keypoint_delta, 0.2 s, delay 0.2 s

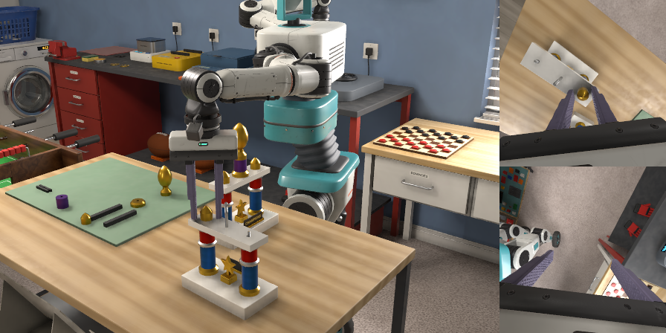R 275 413 2231, 0 100 0, 40 0 92, 128. L -94 480 1015, -1 100 0, -100 -1 -5, 38. Base. Camera 1506, 0 35 94, 100 1 0

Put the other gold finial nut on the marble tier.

R500500500 L498478502495500499504500501
